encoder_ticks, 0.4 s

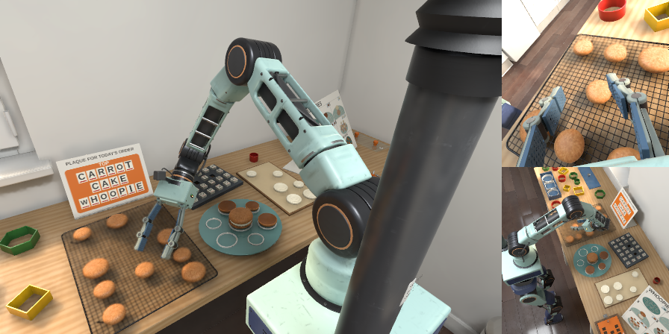R joints 5 56 12 94 38 68 33, 423 218 81, -46 66 -59, 82 57 0, 66. Torso joints 425. Base. Camera -157 360 647, 69 -53 -50, -59 -80 3
2108,2681,2185,3121,2476,2823,2424,66,425,0,0,2048

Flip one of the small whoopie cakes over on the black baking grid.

2125,2719,2209,3128,2532,2790,2405,66,425,0,0,2048
